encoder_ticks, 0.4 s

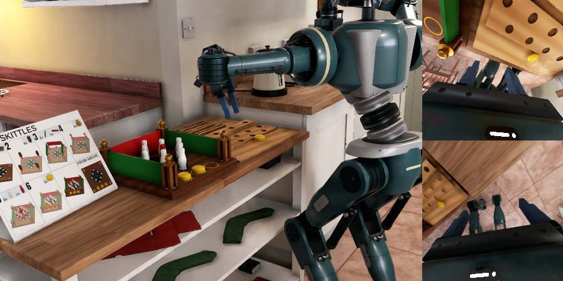R joints 120 41 -93 109 -63 98 -111, 389 -150 1049, 0 0 -100, 0 -100 0, 110. L joints 86 90 -86 121 -72 98 68, 280 363 887, -27 -19 -94, 58 -81 0, 57. Torso joints 308. Base. Camera -1144 1167 1295, 85 -43 -30, -46 -89 -4
3412,2517,985,3283,1326,3166,780,110,3023,3075,1073,3427,1225,3160,2817,57,308,0,0,2048

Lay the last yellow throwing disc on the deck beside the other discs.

3412,2518,986,3283,1326,3166,780,110,2995,2859,1078,3404,1221,3123,2927,57,308,0,0,2048
